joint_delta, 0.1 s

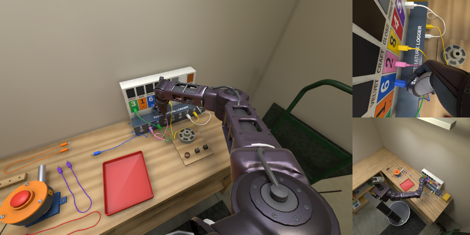R joints 69 49 -80 73 66 -62 163, 629 -279 131, 69 39 -61, -30 -62 -73, 0, tips 12 34 104, 16 46 105, 6 37 55, -8 34 49, -18 34 44. Torso joints 763. Base. Head -37 46. Camera 115 -24 638, 55 -43 -71, -60 -80 1

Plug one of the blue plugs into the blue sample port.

R502494501488502501493501t503516493i501484492m500500500r500500499l500500500 B500500500
